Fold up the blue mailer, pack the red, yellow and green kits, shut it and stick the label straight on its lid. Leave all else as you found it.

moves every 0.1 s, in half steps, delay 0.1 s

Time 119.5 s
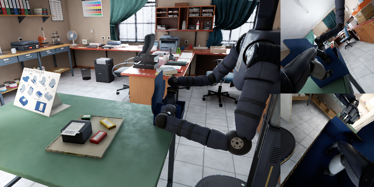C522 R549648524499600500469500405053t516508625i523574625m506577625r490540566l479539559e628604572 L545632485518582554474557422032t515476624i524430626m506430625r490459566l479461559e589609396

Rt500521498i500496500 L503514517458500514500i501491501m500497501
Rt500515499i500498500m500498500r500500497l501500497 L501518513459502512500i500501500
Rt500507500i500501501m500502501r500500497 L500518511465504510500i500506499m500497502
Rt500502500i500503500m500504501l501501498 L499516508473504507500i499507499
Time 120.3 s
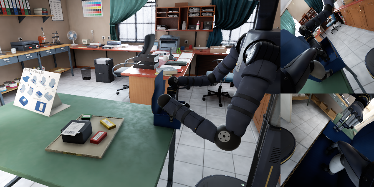C522 R549648524499600500469500405038t515521624i523573625m506576625r490541559l479540554e628604572 L545634487508597524466525409035t515477624i524428626m506426626r490459566l479461559e580605397

Rt500495501i501505501r500500503l500499502 Lm500503500
Rl500499503 L497514503491500500500m500504500
Rm500503501r500500503 L499520506483504503500i500503500
Rt500494501i500506501 L499526513474506510500m499504500
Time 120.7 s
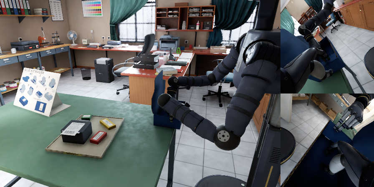C522 R549648524499600500469500405039t516521624i523573625m506576625r490541562l478539557e628604572 L545635488507598519465520408033t515477624i524430625m507428626r490459566l479461559e578605398

Rr500500502l501500501 L501530518466508513500i500502500
L501532518462508516500m500503500
Rl500500501 L500534515460508515500m500503499
L499536508462508516500m500502499
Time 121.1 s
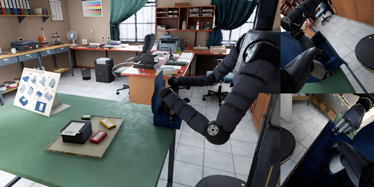C522 R549648524499600500469500405039t515521624i523573625m506576625r490541564l479539558e628604572 L546640490496600493459492409031t515477624i524430625m506431626r490459566l479461559e571604406

Rl500500501 L498534505464508517500t500499500i500501500m500503499
L497528503470506513500t500496500i499500500m500501500
Rr500500501 L496520500478504510500i500499500m501500500
L493518492t500496500
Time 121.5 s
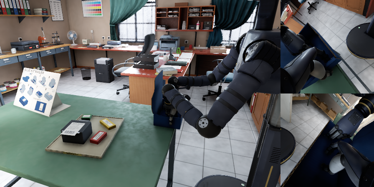C522 R549648524499600500469500405039t515521624i523573625m506576625r490541565l479539559e628604572 L546645491486595473457469415030t515475624i523429625m506430625r490459566l479461559e567602413

Lt500498500i500502500m500502500
L492514490t500494499i500505499m499505499r500500499l500499499
L490516489r500500498l500499498
L488518488496500500500r500500497
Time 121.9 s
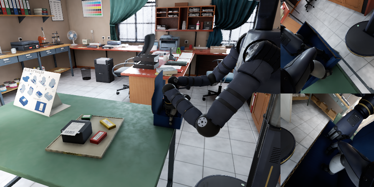C522 R549648524499600500469500405039t515521624i523573625m506577625r490541565l479539559e628604572 L545645491485595473457469415030t516473624i524428625m506429625r490459565l478461558e567602413

L488518488
L489520486i499505500m500505499
L489524486l501500499
L489524486
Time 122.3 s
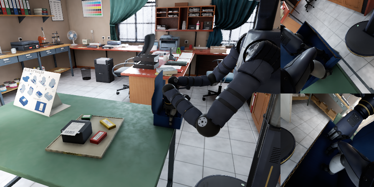C522 R550648524499600500469500405039t515521624i523573625m506577625r490541565l479539559e628604572 L545645491485595473457469415029t516472624i524428625m506429625r490459563l478460557e567602413

L490524484
L490524484
L490524484
hold
hold
